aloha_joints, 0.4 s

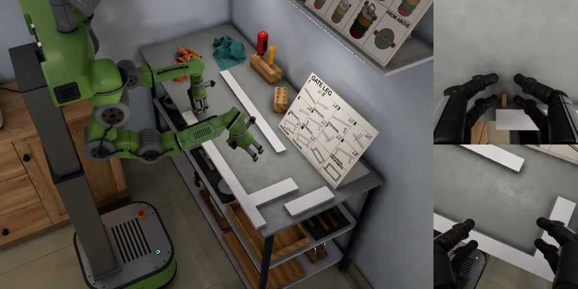R joints 13 -24 81 51 50 -111 90, 550 -249 159, 34 16 -93, 42 -91 0, 90, tips 18 -53 147, 18 53 146, -18 53 147, -18 -53 146. L joints -1 -7 71 22 31 -101 122, 537 192 24, 3 0 -100, 0 -100 0, 21, tips 18 19 147, 18 -19 146, -18 -19 146, -18 19 146. Torso joints 737. Base. Camera -65 -1277 1463, 29 62 -73, 90 -43 -1
[-0.011, -0.128, 1.239, 0.388, 0.549, -1.762, 2.130, 0.17, 0.018, 0.019, 0.147, 0.018, -0.019, 0.146, -0.018, -0.019, 0.146, -0.018, 0.019, 0.146, 0.234, -0.417, 1.419, 0.895, 0.865, -1.937, 1.569, 0.71, 0.018, -0.053, 0.147, 0.018, 0.053, 0.146, -0.018, 0.053, 0.147, -0.018, -0.053, 0.146, 0.737, 0.000, 0.000, 0.000]

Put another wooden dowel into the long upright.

[0.000, -0.194, 1.325, 0.433, 0.598, -1.853, 1.932, 0.45, 0.018, 0.039, 0.147, 0.018, -0.038, 0.147, -0.018, -0.039, 0.146, -0.018, 0.039, 0.146, 0.234, -0.417, 1.419, 0.896, 0.865, -1.937, 1.570, 0.71, 0.018, -0.053, 0.147, 0.018, 0.053, 0.146, -0.018, 0.053, 0.147, -0.018, -0.053, 0.146, 0.737, 0.000, 0.000, 0.000]
